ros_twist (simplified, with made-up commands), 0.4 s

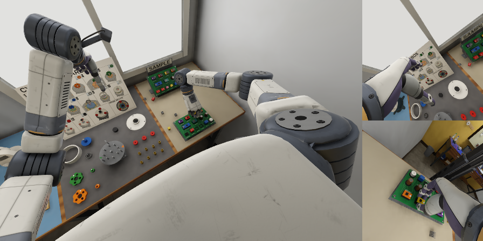R 440 -336 39, -1 0 -100, -100 3 1, 13, tips 16 31 124, 24 59 126, 6 59 125, -10 42 58, -22 42 52. L 609 17 336, 0 0 -100, -100 0 0, 96, tips 15 12 123, 21 -106 124, 4 -106 125, -13 -107 122, -28 -104 102. Base. Camera 107 -36 689, 44 -27 -86, -53 -85 0

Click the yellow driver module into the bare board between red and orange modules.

right_twist: {linear: {x: -0.002, y: 0.001, z: -0.007}, angular: {x: 0.00, y: 0.00, z: -0.01}}
right_gripper: {position: 0.010}
right_thumb: {thumb_x: -0.003, thumb_y: -0.019, thumb_z: 0.005}
right_index: {index_x: 0.002, index_y: 0.010, index_z: 0.003}
right_middle: {middle_x: -0.001, middle_y: 0.007, middle_z: 0.002}
right_ring: {ring_x: 0.000, ring_y: 0.000, ring_z: 0.000}
right_little: {little_x: 0.000, little_y: 0.000, little_z: 0.000}
left_twist: {linear: {x: 0.000, y: 0.000, z: 0.000}, angular: {x: 0.00, y: 0.00, z: 0.00}}
left_gripper: {position: 0.096}
left_thumb: {thumb_x: 0.000, thumb_y: 0.000, thumb_z: 0.000}
left_index: {index_x: 0.000, index_y: 0.000, index_z: 0.000}
left_middle: {middle_x: 0.000, middle_y: 0.000, middle_z: 0.000}
left_ring: {ring_x: 0.000, ring_y: 0.000, ring_z: 0.000}
left_little: {little_x: 0.000, little_y: 0.000, little_z: 0.000}
cmd_vel: {linear: {x: 0.000, y: 0.000}, angular: {z: 0.000}}
